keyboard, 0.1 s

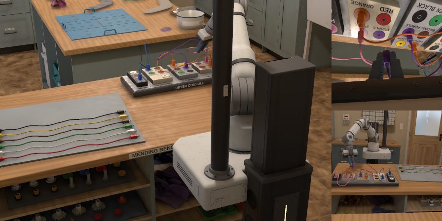R 138 795 2272, -38 82 42, -75 -1 -66, 11. Base. Camera 937, -1 44 90, 100 2 0

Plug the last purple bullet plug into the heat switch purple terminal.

> a1 f10 w8 x11
